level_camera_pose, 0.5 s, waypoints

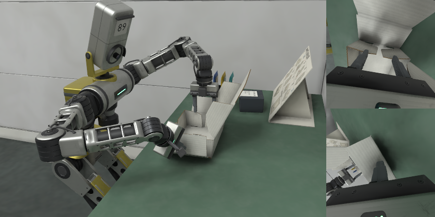R 43 580 1022, 45 66 60, -49 75 -45, 0. L 156 572 1328, 2 100 -1, 95 -2 -32, 69. Base. Camera 661, -1 39 92, 100 4 0
R511645505545566560451575455000 L539643582502600499595498468069 B500500500

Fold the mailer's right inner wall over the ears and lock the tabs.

R515639518546573550453568444000 L539646582500600500595500468070
